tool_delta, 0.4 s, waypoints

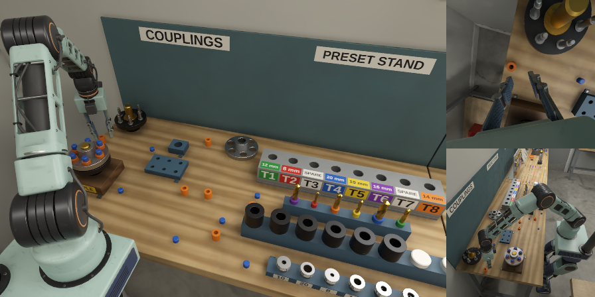R -465 730 933, -1 100 6, 97 0 23, 42. Base. Camera 797, 0 66 75, 100 1 0

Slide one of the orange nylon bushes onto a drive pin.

R506497510501501497500 B500500500
